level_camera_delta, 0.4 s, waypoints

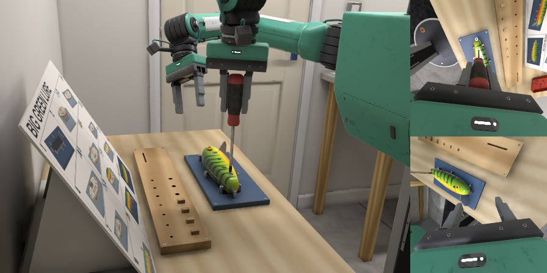R -31 276 991, 13 86 -49, -68 44 59, 70. L 63 207 750, 0 100 0, -98 0 18, 29. Base. Camera 387, 1 34 94, 100 -3 0

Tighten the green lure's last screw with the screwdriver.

R500500501 L499506501500500500490 B500500500
